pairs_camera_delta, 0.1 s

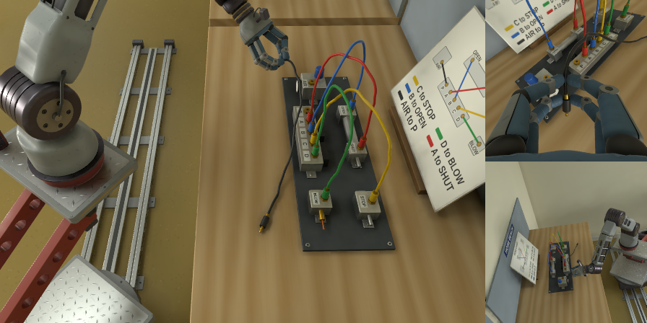R 105 -279 1105, 63 76 18, -68 65 -33, 2, tips 19 -9 143, 18 9 142, -18 12 143, -18 -12 143. Base. Camera 828, 0 -62 -78

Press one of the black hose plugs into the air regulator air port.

position x=+30 y=-13 z=-9 rotation rx=-13.7 ry=+3.1 rz=-16.5 grip=-2 thumb thumb_x=+0 thumb_y=+29 thumb_z=-19 index index_x=+0 index_y=-40 index_z=-30 middle middle_x=+0 middle_y=-44 middle_z=-32 ring ring_x=+0 ring_y=+44 ring_z=-32 | base forward=+0 left=+0 turn_left=+0.0
